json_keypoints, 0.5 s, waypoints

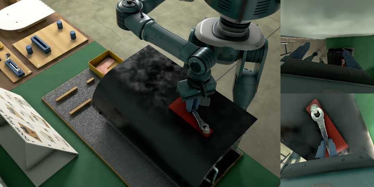R 494 -117 281, 0 -1 -100, 54 -84 1, 13. L 559 161 600, 13 31 -94, 66 -74 -16, 110. Base. Camera 1154 -137 1106, -63 -15 -77, -23 97 0
{"right": {"points": [494.0, -115.2, 400.5, 485.3, -103.2, 280.3, 502.8, -130.7, 280.7]}, "left": {"points": [543.5, 123.8, 713.1, 601.4, 113.3, 589.9, 515.8, 209.0, 610.1]}, "base": [0.0, 0.0, 0.000]}

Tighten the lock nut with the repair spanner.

{"right": {"points": [484.5, -85.9, 400.5, 482.9, -75.5, 280.5, 486.6, -95.2, 280.5]}, "left": {"points": [544.1, 124.9, 712.7, 601.9, 114.3, 589.5, 516.3, 210.0, 609.7]}, "base": [0.0, -0.1, -0.001]}
